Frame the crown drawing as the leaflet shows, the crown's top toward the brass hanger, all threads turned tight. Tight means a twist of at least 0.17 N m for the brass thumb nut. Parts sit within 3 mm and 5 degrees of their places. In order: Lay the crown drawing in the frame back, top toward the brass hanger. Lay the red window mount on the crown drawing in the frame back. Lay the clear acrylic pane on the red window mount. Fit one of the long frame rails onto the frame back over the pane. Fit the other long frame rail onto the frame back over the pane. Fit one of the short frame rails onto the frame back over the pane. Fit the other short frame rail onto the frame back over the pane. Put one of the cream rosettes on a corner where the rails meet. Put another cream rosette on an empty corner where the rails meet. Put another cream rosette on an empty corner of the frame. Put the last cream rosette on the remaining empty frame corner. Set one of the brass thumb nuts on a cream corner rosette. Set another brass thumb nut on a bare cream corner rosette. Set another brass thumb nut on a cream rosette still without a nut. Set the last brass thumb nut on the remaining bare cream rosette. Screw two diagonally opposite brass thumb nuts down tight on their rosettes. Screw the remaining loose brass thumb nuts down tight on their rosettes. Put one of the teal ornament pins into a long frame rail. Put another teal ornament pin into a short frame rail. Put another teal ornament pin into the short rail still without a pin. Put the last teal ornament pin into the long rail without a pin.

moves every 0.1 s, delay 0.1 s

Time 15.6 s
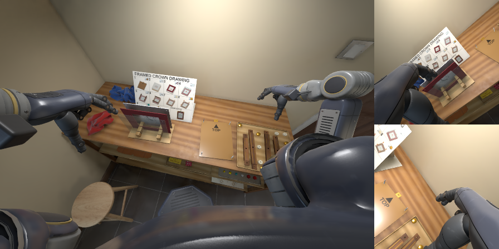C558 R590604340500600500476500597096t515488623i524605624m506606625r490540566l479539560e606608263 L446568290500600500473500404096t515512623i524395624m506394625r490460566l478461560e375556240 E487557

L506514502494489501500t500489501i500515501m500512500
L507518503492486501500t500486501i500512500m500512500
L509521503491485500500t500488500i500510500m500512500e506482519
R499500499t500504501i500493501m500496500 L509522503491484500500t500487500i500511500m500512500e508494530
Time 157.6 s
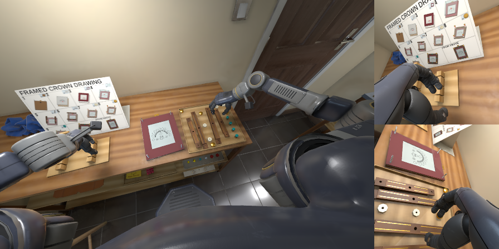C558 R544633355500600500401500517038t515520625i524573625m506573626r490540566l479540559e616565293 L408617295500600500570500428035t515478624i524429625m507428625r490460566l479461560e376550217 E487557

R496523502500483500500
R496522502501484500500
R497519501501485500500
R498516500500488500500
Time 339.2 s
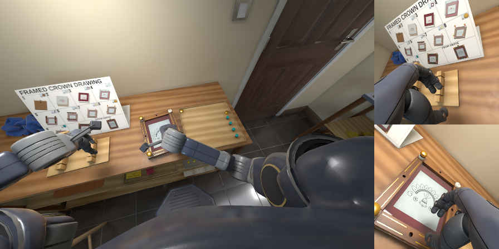C558 R480644320500600500462500592037t515521624i524572625m507573625r490540566l478539559e558628278 L408617296500600500569500428035t515478624i524429625m507428625r490460566l479461560e376550217 E487557

R546499529501493500500
R546499529500494499500
R547500529500493499500e507500492
R547501529500493500500e512498499
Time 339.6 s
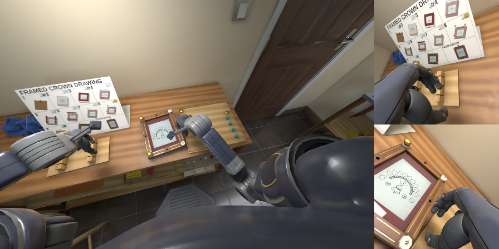C558 R499644333500600500453500588037t515521624i524572625m507573625r490540566l478539559e562631265 L408617296500600500570500428035t515478624i524429625m507428625r490460566l479461560e376550217 E487557

R546500529500493500500
R546499529501493499500
R546499528501493499500
R546500528500493500500
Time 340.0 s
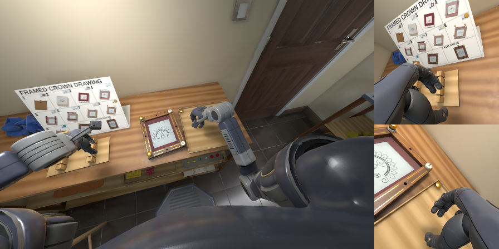C558 R518644346500600500443500582037t515521624i524572625m507573625r490540566l478539559e569629267 L408617296500600500570500428035t515478624i524429625m507428625r490460566l479461560e376550217 E487557

R545500528500493500500
R545501528500493500500e528485519
R545501528500493500500e528483519
R545501528500493500500
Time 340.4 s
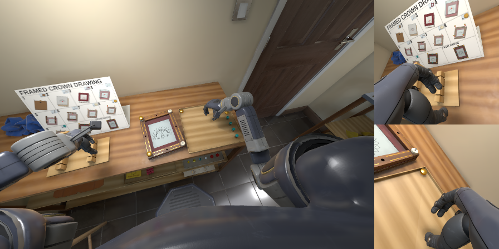C558 R537645359500600500435500576037t515521624i524572625m507573625r490540566l478539559e580624275 L408617296500600500570500428035t515478624i524429625m507428625r490460566l479461560e376550217 E487557

R544502528500493500500
R542502526501494500500
R539503524501494500500
R532504519500495500500
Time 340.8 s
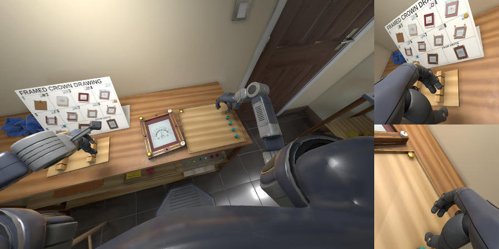C558 R556646372500600500427500569037t515521624i524572625m507573625r490540566l478539559e589616283 L408617295500600500570500428035t515478624i524429625m507428625r490460566l479461560e376550217 E487557

R523506514500496500500
R513508508
R506509503
hold
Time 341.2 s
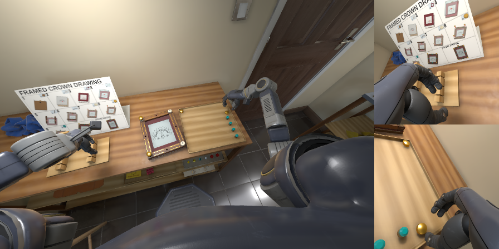C558 R567648379499600500423500564037t515521624i524572625m507573625r490540566l478539559e591611289 L408617295500600500570500428035t515478624i524429625m507428625r490460566l479461560e376550217 E487557

R500502498
hold
hold
hold
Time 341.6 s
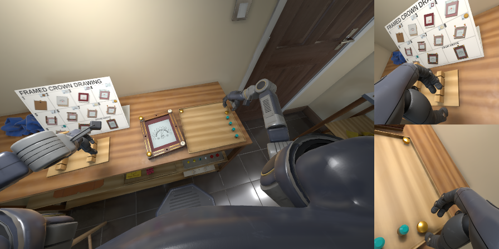C558 R567650379500600500423500564037t515521624i524572625m507573625r490540566l478539559e591612289 L408617295500600500570500428035t515478624i524429625m507428625r490460566l479461560e376550217 E487557

hold
R499499499
R498499499
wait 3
R501506499
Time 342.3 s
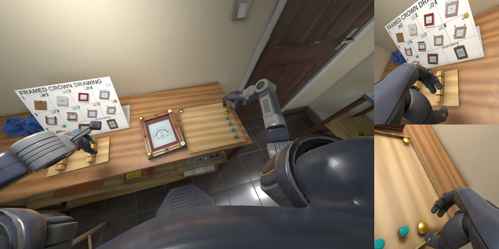C558 R567650379500600500423500564037t515521624i524572625m507573625r490540566l478539559e591612289 L408617295500600500570500428035t515478624i524429625m507428625r490460566l479461560e376550217 E487557

R501513499
R500516499
R500516499501500499500e499502498
R500516499
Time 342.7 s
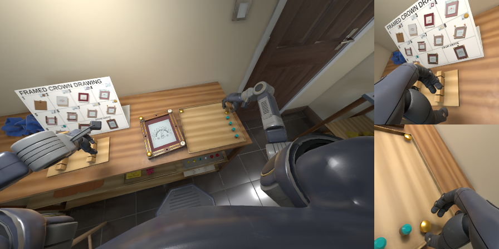C558 R567655379500600500423500564037t515521624i524572625m507573625r490540566l478539559e590613289 L408617295500600500570500428035t515478624i524429625m507428625r490460566l479461560e376550217 E487557

R501515499
R500511499
R500507499
hold
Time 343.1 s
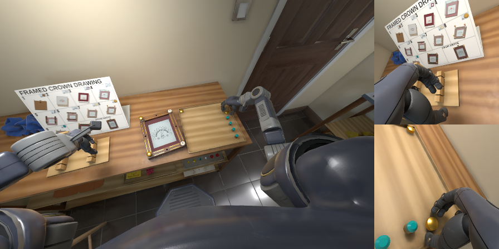C558 R567661379501600500424500564037t515521624i524572625m507573625r490540566l478539559e589614288 L408617295500600500570500428035t515478624i524429625m507428625r490460566l479461560e376550217 E487557

hold
Rt500504500i500496500m500496500
hold
R500500499t500504500i500495500m500496500
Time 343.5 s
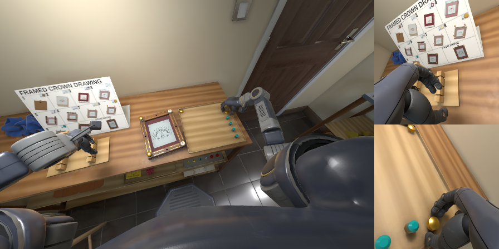C558 R567662379501600501423500564034t515522624i524571625m507572625r490540566l478539559e589614288 L408617295500600500570500428035t515478624i524429625m507428625r490460566l479461560e376550217 E487557

Rt500504500i500496500m500496500
Ri500496500m500496500
Rt500503500i500496500m500496500
Rt500503500i500495500m500496500
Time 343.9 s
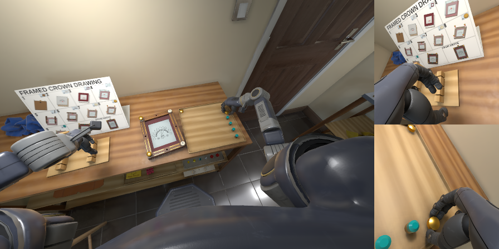C558 R567662379501600501424500564024t515527624i524566625m507567625r490540566l478539559e589614288 L408617295500600500570500428035t515478624i524429625m507428625r490460566l479461560e376550217 E487557

Rt500503500i500495500m500496500
Rt500504500i500495500m500496500
Rt500499500i499500500m500495500
Rt500502500i499499500m499500500
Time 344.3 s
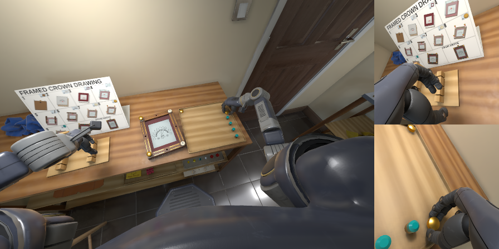C558 R567662379501600501424500564019t515528625i524562626m507563625r490540566l478539559e589614288 L408617295500600500570500428035t515478624i524429625m507428625r490460566l479461560e376550217 E487557

Rt500507498i499497499m499499499r500500498l501500499
Rr500500497l501500497
Rt500506499m500498499
Ri500496499r500500497
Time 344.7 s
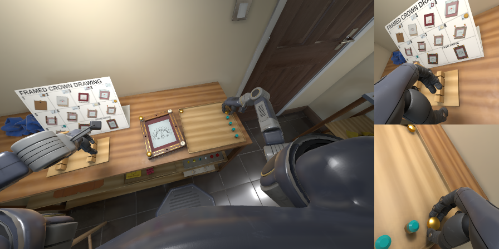C558 R567662379501600501424500564018t515529624i524562626m506563625r490540564l479539558e589614288 L408617295500600500570500428035t515478624i524429625m507428625r490460566l479461560e376550217 E487557

Rt501505499l500501498
Rr500501498
R500498499l500501498
R500489499t501506499m500497499r499501498
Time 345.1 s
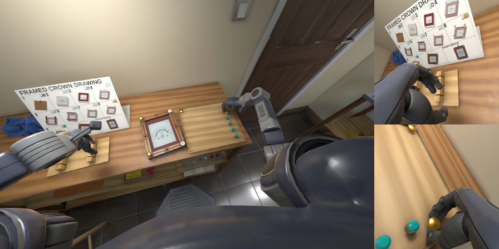C558 R567662379501600501424500564018t515529624i524561626m506563625r490540562l479540555e589614288 L408617295500600500570500428035t515478624i524429625m507428625r490460566l479461560e376550217 E487557

R498480499500499500500
R488475499500497500500i499496499
R476474499500496500500
R464475499500493500500
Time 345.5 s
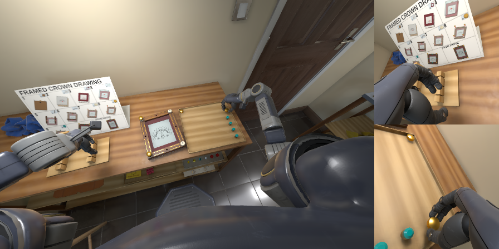C558 R563654379501600501422500562018t515528625i524561626m506562625r490541560l479541554e589613288 L408617295500600500570500428035t515478624i524429625m507428625r490460566l479461560e376550217 E487557

R455477498500491500500t501507498r500501499l500500499e496494515
R449482498500490501500e494494517
R448487498500490501500e490494518
R447492498500490500500r500500499
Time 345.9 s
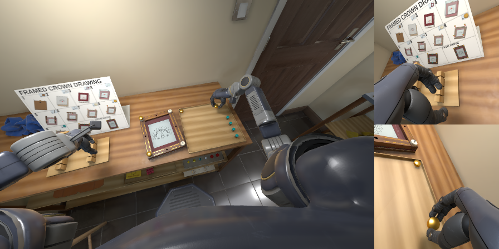C558 R546646378500600501415500553018t515529624i524561626m506562625r490542559l478541553e588611294 L408616295500600500570500428035t515478624i524429625m507428625r490460566l479461560e376550217 E487557

R446496498500490500500
R446498498500490501500
R447499499500490501500
R447499499500490500500
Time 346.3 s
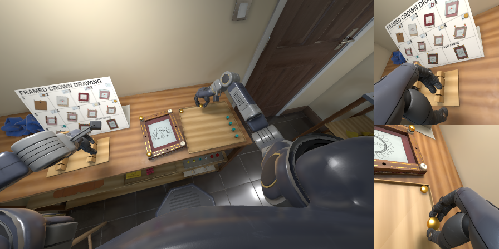C558 R520644377500600500407500537018t515529624i524561626m506562625r490542558l478541553e580609302 L408617295500600500570500428035t515478624i524429625m507428625r490460566l479461560e376550217 E487557

R447499498500490500500e477489522
R447499498501490501500e475487522
R448500498501490501500
R450501498500490500500
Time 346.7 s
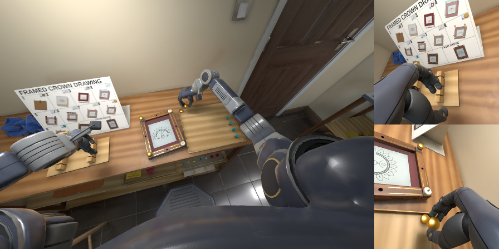C558 R496644376500600500403500523018t515529624i524561626m506562625r490542558l478541553e570604311 L408617295500600500570500428035t515478624i524429625m507428625r490460566l479461560e376550217 E487557

R455501498500491500500
R462500498501493501500
R471500499501494501500
R481500499500496500500
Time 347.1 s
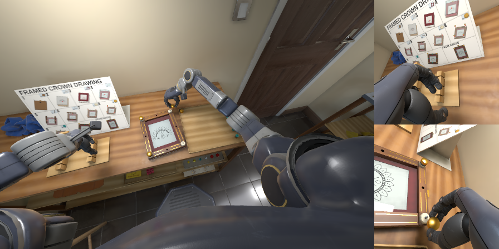C558 R478645375500600500401500510018t515529624i524561626m506562625r490542558l478541553e556599318 L408617295500600500570500428035t515478624i524429625m507428625r490460566l479461560e377550217 E487557

R489499499500498500500
R495499499
R499499499
hold
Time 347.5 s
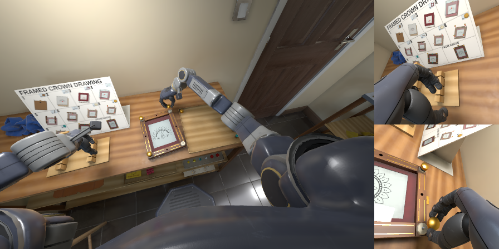C558 R473645375501600500400501507018t515529624i524561626m506562625r490542558l478541553e550597319 L408617295500600500570500428035t515478624i524429625m507428625r490460566l479461560e377550217 E487557

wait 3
R502499499
hold
R502499499
hold
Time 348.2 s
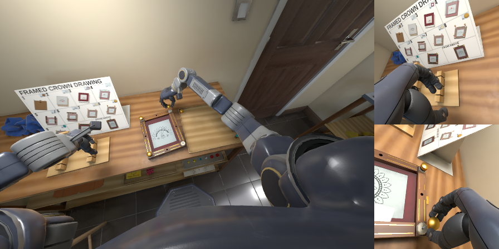C558 R473645375500600500400500507018t515529624i524561626m506562625r490542558l478541553e550597319 L408617295500600500570500428035t515478624i524429625m507428625r490460566l479461560e377550217 E487557

hold
hold
R502506499
R503513498500499501500
R503514498i499495498
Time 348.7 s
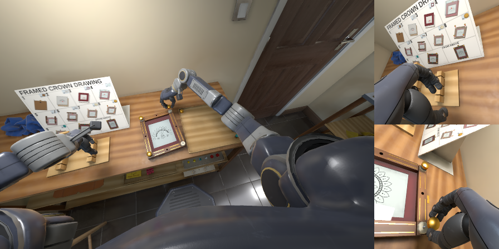C558 R473647375500600500400500507018t515529624i524561626m506562625r490542558l478541553e550597319 L408617295500600500570500428035t515478624i524429625m507428625r490460566l479461560e377550217 E487557

R502510499
R501507499
R501505499
hold
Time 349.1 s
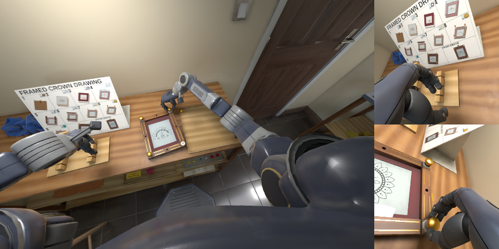C558 R474651375500600500400500506018t515529624i524561625m506562625r490542558l478541553e550599318 L408617295500600500570500428035t515478624i524429625m507428625r490460566l479461560e377550217 E487557

R501500499
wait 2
R501501499t501509498i499495499m500497499r500501499l500501499
R501502499500504500500r500501498
R501502498500520500500l500501498e506518487
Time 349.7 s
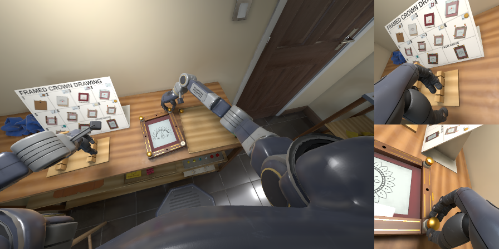C558 R474652375500600500400500506018t515529624i524561625m506562625r490542558l478541553e549599318 L408617295500600500570500428035t515478624i524429625m507428625r490460566l479461560e377550217 E487557

R501501498500538500500e503533474
R501499499500546500500t502509498e493537467
R501499500500548500500
R500500500500548500500e484519477
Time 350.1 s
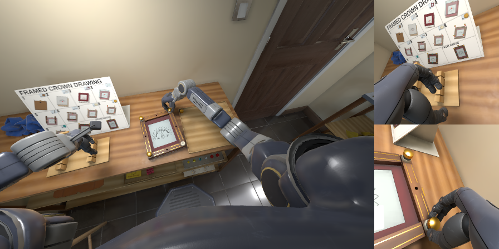C558 R473653375500600500410500543018t514529624i524561626m506562625r490543557l478542551e550611308 L408617295500600500570500428035t515478624i524429625m507428625r490460566l479461560e376550217 E487557

R500499500500549500500e471515477
R501500499500551500500
R501500499500554500500
R501499499501551499500
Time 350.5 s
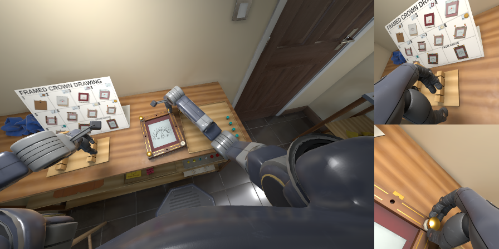C558 R474653375499600499470501595018t514529624i524561626m506563625r490543557l478542551e540617300 L408617295500600500570500428035t515478624i524429625m507428625r490460566l479461560e376550217 E487557

R501499499501531499500
hold
R501499499500502500500t504509498i499494498m500496499r500501499
hold
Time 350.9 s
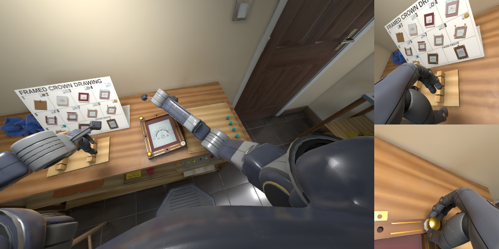C558 R474653375499600500516500599018t514529624i524561626m506563625r490543557l478542551e532614300 L408617295500600500570500428035t515478624i524429625m507428625r490460566l479461560e377550217 E487557

hold
Rt502506499i499496499m500497499
Rt500502500i500499500m500499500
Rt500499500i500501500m500501500
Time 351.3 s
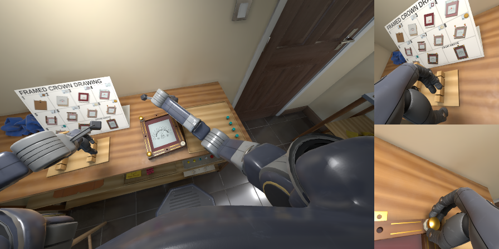C558 R474653375499600500517500599018t515529624i524561626m506562625r490543556l478542551e531614300 L408617295500600500569500428035t515478624i524429625m507428625r490460566l479461560e377550217 E487557

Rt500498500i500502500m500503500
Rt500497500i500504500m500504500
Rt500496500i500505500m500505500r500499501
Rt500495500i500509500m500507500r500498503l500499501
Rm500505500r500496505l501498505
Ri499504500r500498506l501499504
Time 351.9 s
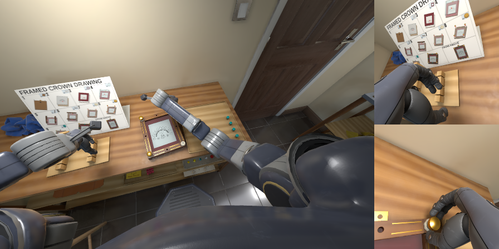C558 R474653375499600500517500599029t514524625i524567626m506569626r490542557l478542551e531614301 L408617295500600500570500428035t515478624i524429625m507428625r490460566l479461560e377550217 E487557

Rl501499506
R501498499t501500500r500499503
R501494499r500500502l500499504
R501490499r500500502l500500502
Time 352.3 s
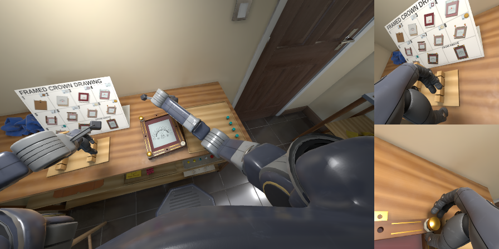C558 R474652375499600500517500599034t514522624i523571626m506571626r490540563l479540557e531614301 L408617295500600500570500428035t515478624i524429625m507428625r490460566l479461560e377550217 E487557

R502486500l500500501
R503485500500499500500t500499500i500501500m500501500r500500502
R507487500500496500500
R512491501500493500500
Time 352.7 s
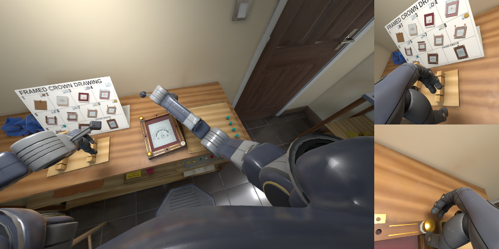C558 R474647375499600500516500599034t515522624i523571626m506572626r490540565l478539559e531613301 L408617295500600500570500428035t515478624i524429625m507428625r490460566l479461560e377550217 E487557

R517494503500490500500t500499500
R522496505500487500500
R525498505500485499500
R526499505500484500500
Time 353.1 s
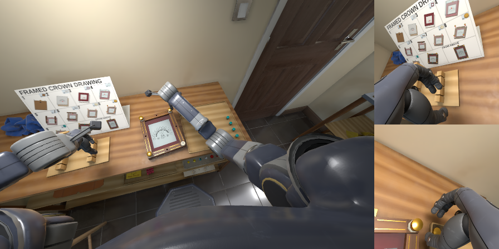C558 R481644377499600500502500600036t515521624i523572626m506572626r490540566l478540559e538616300 L408617295500600500570500428035t515478624i524429625m507428625r490460566l479461560e377550217 E487557

R523502504500485500500
R519505504500488500500
R514508503500492500500
R509509501500495500500
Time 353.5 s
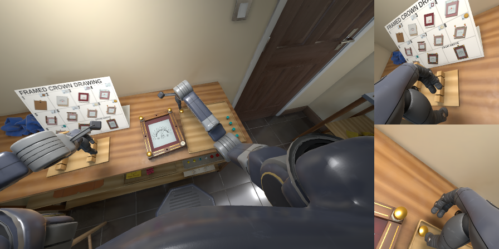C558 R490645379500600500480500598036t515521624i523572626m506572626r490540566l478540559e545619298 L408617295500600500570500428035t515478624i524429625m507428625r490460566l479461560e376550217 E487557

R505510500
R502508499
R501504499
hold
